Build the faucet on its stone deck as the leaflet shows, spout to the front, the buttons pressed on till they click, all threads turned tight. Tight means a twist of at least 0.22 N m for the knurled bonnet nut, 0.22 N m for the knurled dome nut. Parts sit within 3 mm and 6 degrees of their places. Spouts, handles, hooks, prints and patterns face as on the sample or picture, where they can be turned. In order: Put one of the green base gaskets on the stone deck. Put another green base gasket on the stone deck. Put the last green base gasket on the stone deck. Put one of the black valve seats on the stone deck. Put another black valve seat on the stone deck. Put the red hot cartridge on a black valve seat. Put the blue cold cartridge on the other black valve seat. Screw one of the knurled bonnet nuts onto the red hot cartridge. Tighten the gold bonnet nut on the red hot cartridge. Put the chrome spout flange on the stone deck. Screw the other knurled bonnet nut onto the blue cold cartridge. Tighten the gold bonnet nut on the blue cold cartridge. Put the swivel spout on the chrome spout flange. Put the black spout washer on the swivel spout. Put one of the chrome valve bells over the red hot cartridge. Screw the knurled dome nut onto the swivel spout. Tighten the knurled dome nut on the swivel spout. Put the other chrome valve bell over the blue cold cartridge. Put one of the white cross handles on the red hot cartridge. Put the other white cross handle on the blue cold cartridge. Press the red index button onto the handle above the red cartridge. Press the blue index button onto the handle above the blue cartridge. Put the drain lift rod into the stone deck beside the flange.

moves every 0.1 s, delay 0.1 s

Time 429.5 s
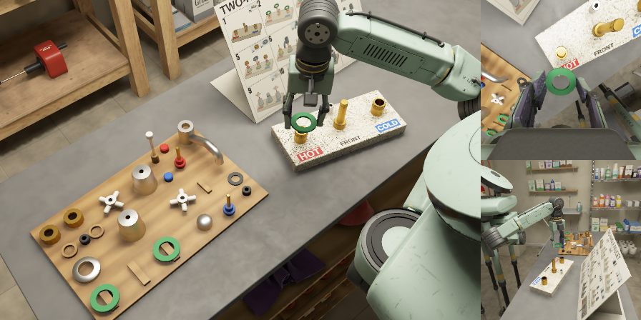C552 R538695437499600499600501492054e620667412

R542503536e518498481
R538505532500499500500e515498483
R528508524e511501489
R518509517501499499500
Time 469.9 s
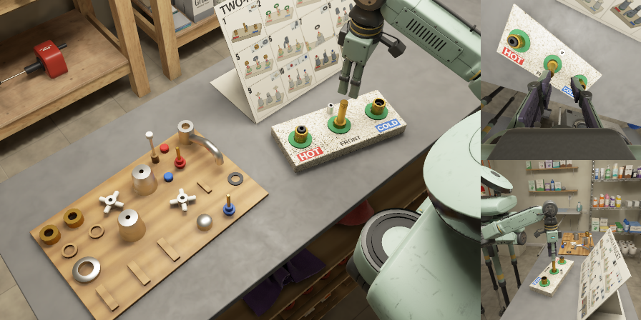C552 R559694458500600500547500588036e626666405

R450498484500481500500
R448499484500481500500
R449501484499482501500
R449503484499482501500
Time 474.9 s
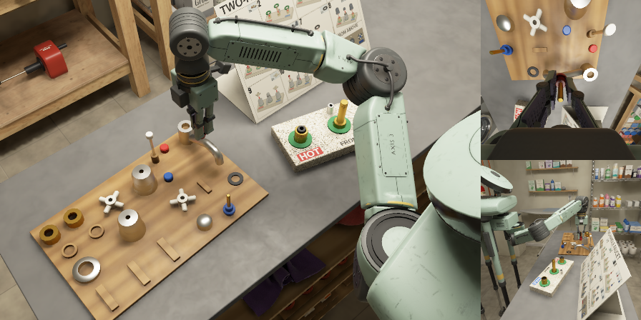C552 R480699432500600500434499575016e564667433

R554497512e550507497
R553501512e549506493
R555504512e554498485
R555506512e553499482
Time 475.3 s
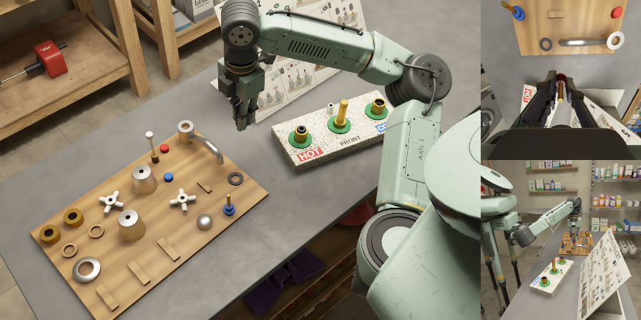C552 R503698437500600500434500575016e585669431

R554507512e549505482
R550509511e546502478
R547511510e542501476
R537511507e532506482
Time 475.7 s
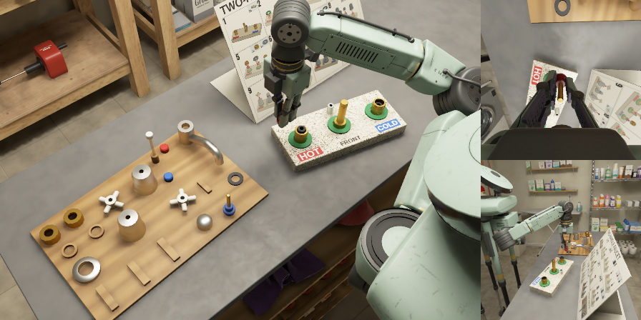C552 R525701442500600500434500575016e606669423

R524510505e520509490
R512506503
hold
R500500500500500500500
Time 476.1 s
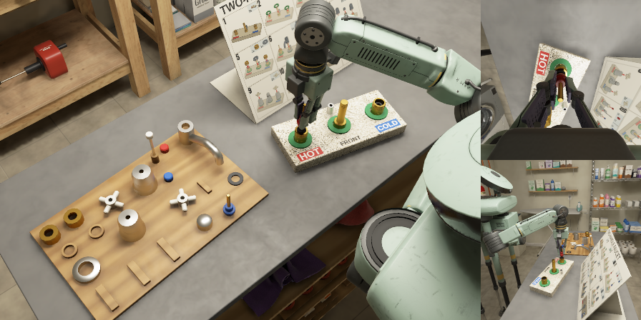C552 R534705444500600500434500575016e616672418

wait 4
R499500500
hold
hold
hold
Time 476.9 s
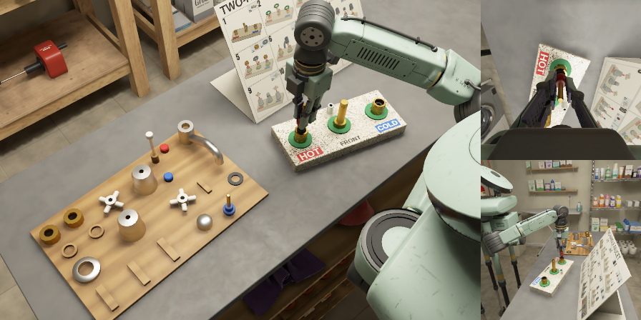C552 R534705444500600500434500575016e616672418

R500504499
R500508499
R500511500
R500511501
R500512500
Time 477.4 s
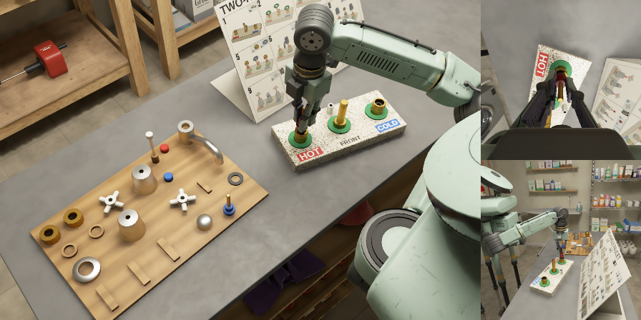C552 R534707443500600500434500575016e616673418

R500514500e504504499
R500514500e504500497
R500515500e503498497
Re503500498
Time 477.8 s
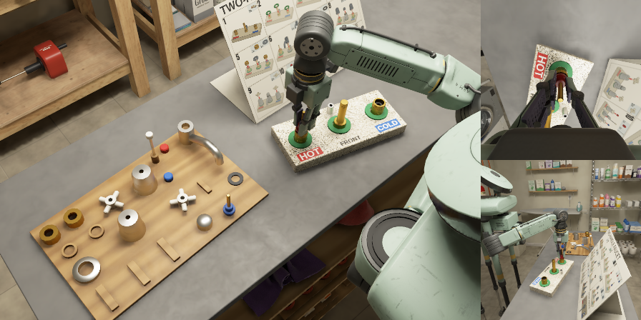C552 R534711443500600501434499575016e617673417

hold
R500506500e501496497
R500502500e501492495
R500501500e500494497
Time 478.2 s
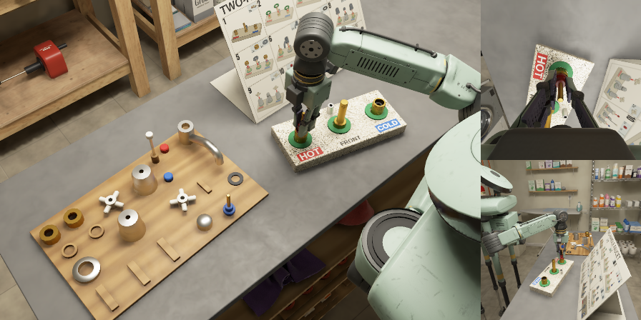C552 R534711443500600500434500575016e617672417

hold
hold
hold
R500501500500500500516
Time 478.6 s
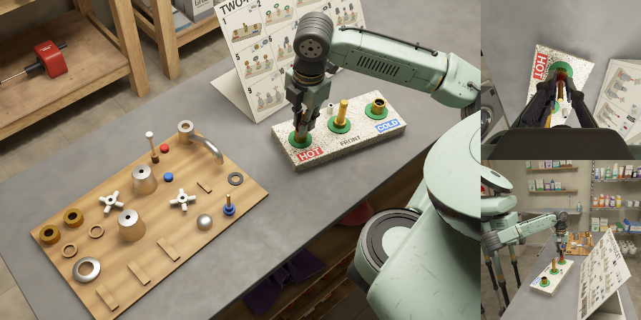C552 R534711443500600500434500575016e618670416

hold
hold
hold
hold
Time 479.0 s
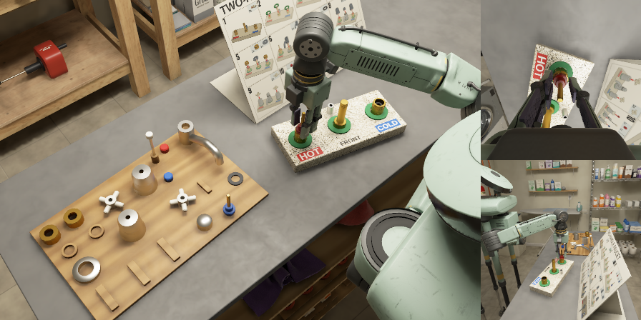C552 R534711443500600500434500575032e618670416

hold
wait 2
R497490498
R494481493
R484479481e488484501
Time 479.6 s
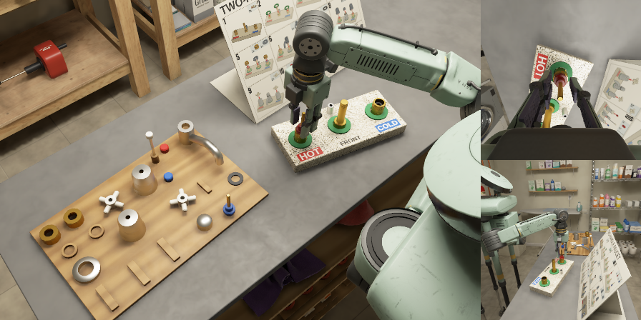C552 R533709443500600500434500575032e617670416

R474482470500500500504e481487507
R466487463e475490512
R464493460e471497517
R465498460e468499518
